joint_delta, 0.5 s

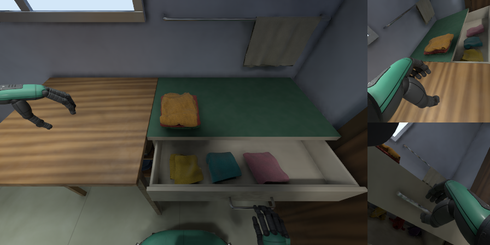R joints 1 55 -87 93 81 100 -38, 234 -253 689, 88 0 -47, 47 0 88, 38, tips 15 23 124, 21 76 126, 4 74 126, -12 77 122, -27 75 109. L joints 35 96 -36 99 141 -56 -59, 445 375 962, 0 -26 -97, -65 74 -20, 60, tips 15 -9 125, 21 -84 125, 4 -84 125, -13 -84 121, -28 -87 109. Torso joints 238. Base. Head 0 41. Camera 140 0 1286, 66 0 -75, 0 -100 0

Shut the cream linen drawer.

R525494485489515496505486t500502500i500493500m500494500r500492500l500496500 L501501500500500500500501t500499500i500500500m500500500r500500500l500501500 B500500500 E500500
